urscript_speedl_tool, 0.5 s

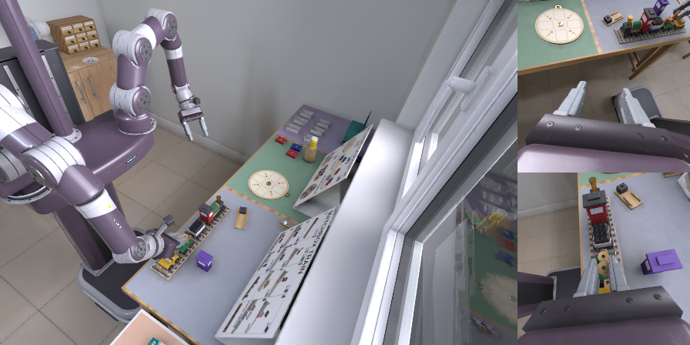R -191 815 526, 36 69 62, 87 0 -50, 21. L -199 737 1006, 39 73 -56, -82 1 -57, 62. Base. Camera 891, 6 68 73, 100 -9 0

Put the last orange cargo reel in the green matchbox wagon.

speedl(in_tool([-0.013, 0.001, 0.014, 0.01, 0.00, 0.01]), a=5) # right
rq_move(212) # right
speedl(in_tool([0.000, 0.000, 0.000, 0.00, 0.00, 0.00]), a=5) # left
rq_move(86) # left
set_base([0.000, 0.000, 0.000])
